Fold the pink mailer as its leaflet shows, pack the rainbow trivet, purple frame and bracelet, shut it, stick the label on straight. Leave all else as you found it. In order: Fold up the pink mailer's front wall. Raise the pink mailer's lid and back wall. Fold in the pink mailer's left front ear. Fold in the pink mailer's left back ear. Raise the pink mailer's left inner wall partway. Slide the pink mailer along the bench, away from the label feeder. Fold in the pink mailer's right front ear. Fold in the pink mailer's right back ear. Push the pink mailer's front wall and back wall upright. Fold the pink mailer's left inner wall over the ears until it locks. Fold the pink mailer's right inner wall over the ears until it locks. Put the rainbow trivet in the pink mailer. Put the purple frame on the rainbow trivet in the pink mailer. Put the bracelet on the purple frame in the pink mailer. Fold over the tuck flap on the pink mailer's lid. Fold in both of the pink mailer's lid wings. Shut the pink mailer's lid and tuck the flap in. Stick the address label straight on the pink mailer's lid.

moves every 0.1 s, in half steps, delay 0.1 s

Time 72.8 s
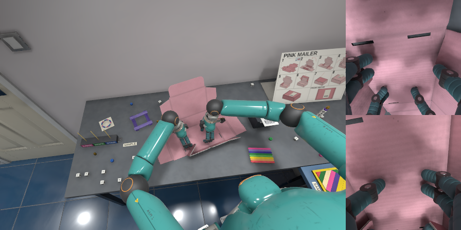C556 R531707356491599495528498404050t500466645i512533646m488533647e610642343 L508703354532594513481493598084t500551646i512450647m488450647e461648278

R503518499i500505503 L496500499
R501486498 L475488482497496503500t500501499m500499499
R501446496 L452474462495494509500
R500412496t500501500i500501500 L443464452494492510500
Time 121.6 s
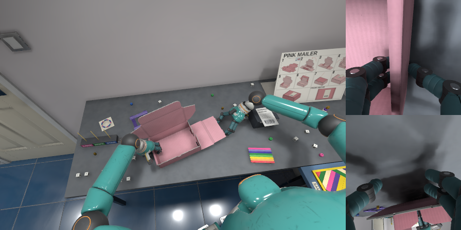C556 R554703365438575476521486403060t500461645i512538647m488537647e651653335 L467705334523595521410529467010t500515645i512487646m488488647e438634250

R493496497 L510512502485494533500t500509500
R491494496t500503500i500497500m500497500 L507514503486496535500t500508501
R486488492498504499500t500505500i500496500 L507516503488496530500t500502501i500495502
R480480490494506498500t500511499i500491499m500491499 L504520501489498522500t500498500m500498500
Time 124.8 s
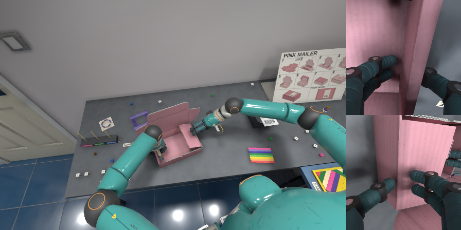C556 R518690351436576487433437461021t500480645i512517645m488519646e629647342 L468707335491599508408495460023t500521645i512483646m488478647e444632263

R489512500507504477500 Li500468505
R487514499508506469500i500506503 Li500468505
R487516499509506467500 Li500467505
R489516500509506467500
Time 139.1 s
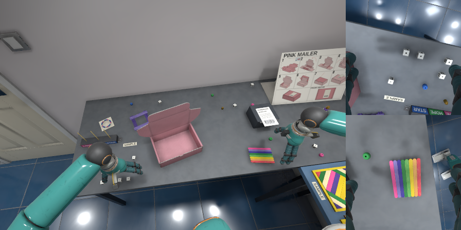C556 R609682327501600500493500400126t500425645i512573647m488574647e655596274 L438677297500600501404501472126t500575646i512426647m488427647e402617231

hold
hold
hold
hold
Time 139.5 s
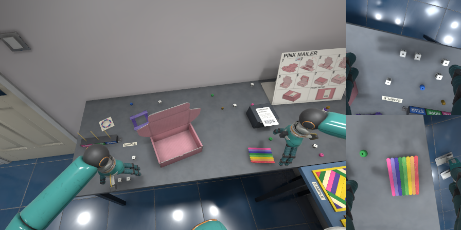C556 R609683327501600500493500400126t500425645i512573647m488574647e654596273 L438677297500600501404500472126t500575646i512426647m488427647e401617230

hold
R498514499500498500500t500505500i500496500m500495500 Lt500496500i500504500m500504500
R499530502t500513500i500488500m500488500 Lt500488500i500512500m500512500
R499536502500498500500i500488500 Lm500512500
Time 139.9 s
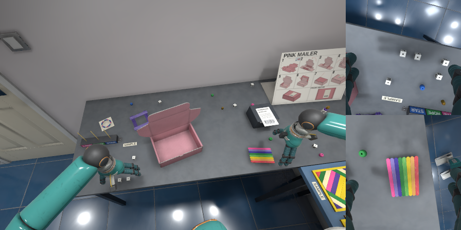C556 R609686326501600500494500400122t500430646i512569647m488569647e654597274 L438677297500600501404500472122t500570646i512431647m488431647e401617230

R499534502500496500500t500510500i500489500m500490499 Lt500490499i500511499m500511499
R500534500500496500500t500506500i500496500m500497500 Lt500493500i500511500m500511500
R499532502i500496500m500496500 Lt500494500i500511500m500512500
R497532501500498500500t500497500i500498500 Lt500494500i500512500m500512500
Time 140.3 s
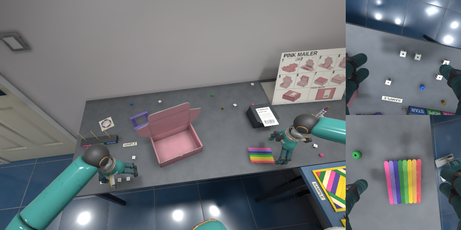C556 R609693327500600500496500400102t500441646i512559647m488560647e653601277 L438677297500600501404500472096t500559646i512445647m488446647e401617230

R499534502502496501500t500507502i500489501m500489501 Lt500494500i500512499m500512498
R500554500t500501500i500499500m500498500 Lt500493499i500512494m500512492
R500572500t500510501i500493501m500493501 Lt500492500i500512489m500513488
R500562500t500499499i500504499m500503499 Lt500491499i500513485m500512486
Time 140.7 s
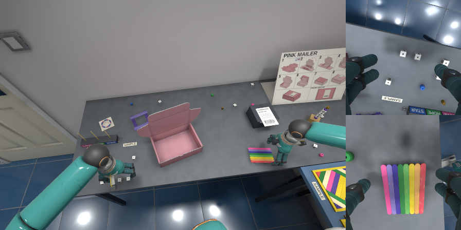C556 R608702327500600500498500400093t500443647i512553647m488554647e653604278 L438677297500600501404500472076t500552646i512459644m488460642e401617230

R500532500500500500500t500498499 Lt500491496i500511489m500511491
R500512500 Lt500491492i500505494m500503495
Lt500490488i500503498m500503498
Rm500502500 Lt500488487i500503499m500502499
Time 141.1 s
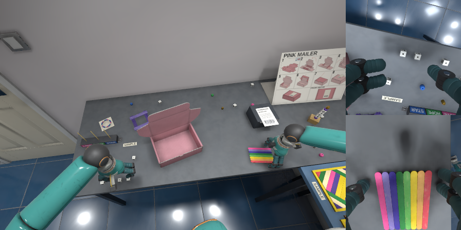C556 R608709327500600500498500400097t500442646i512556647m488556646e652610281 L437677296500600501404500472051t500539639i512471631m488471631e401617230

Lt500489491
Lt500494499
Rt500506500i500495500m500495500 Lt500497503i500507498m500507498
Lt500503500i500500501m500501500
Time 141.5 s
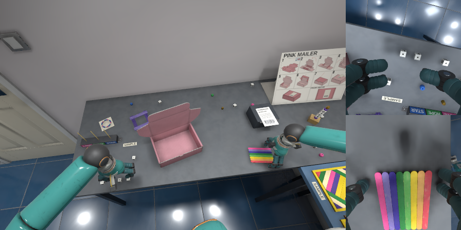C556 R608709327500600500498500400096t500443646i512556646m488556646e652610281 L438677297500600501404500472039t500529632i512474630m488473630e401617230

Rt500505500i500495500 Lt500500497i500499500
Ri500494500m500494500 Lt500496496i500499500m500499500
Rt500501500m500494501 Lt500497498i500498500m500498500
Rt500501500i500494501m500494501 Lt500499500m500499501
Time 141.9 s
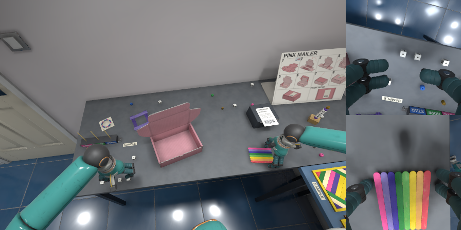C556 R608709327500600500498500400087t500448646i512551646m488552646e652610281 L438677296500600501404500472036t500527629i512474630m488474630e401617230

Rt500502500i500494501m500494501 Lm500499501
Rt500503500i500494500
Rt500503500i500495500
Rt500503500i500495500m500495500
Rt500503500i500495500
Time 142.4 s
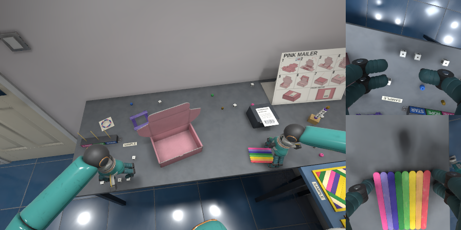C556 R608709327500600499498499400081t500451646i512546646m488551646e652610281 L437677296500600501404500472038t500528630i512473630m488473631e401617230

Rt500503500i500495500
Rt500503500m500494500
Rt500498500i500500501
Rm500494500
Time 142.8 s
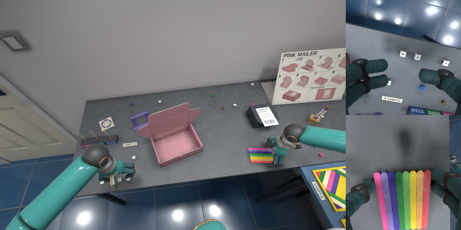C556 R608709327500600499498499400077t500452646i512545646m488547646e652610281 L437677296500600501404500472038t500528630i512473630m488473631e401617230

Rm500494500
Rm500494500
Rt500501500m500499500
Rt500509500i500495500m500497500
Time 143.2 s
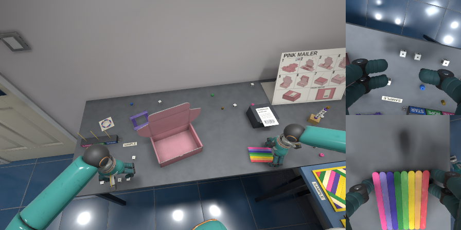C556 R608709327500600500498500400078t500449646i512546647m488542646e652610281 L437677296500600501404500472038t500528630i512473630m488473631e401617230

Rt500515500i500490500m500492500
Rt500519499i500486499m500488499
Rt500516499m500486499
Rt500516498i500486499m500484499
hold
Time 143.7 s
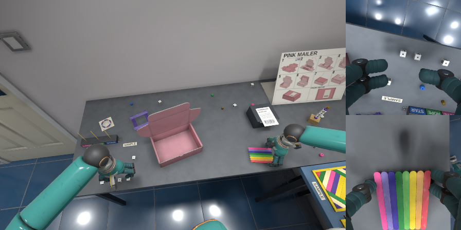C556 R608709327500600500498500400073t500454646i512544647m488543646e652610281 L438677296500600501404500472038t500528630i512473630m488473631e401617230

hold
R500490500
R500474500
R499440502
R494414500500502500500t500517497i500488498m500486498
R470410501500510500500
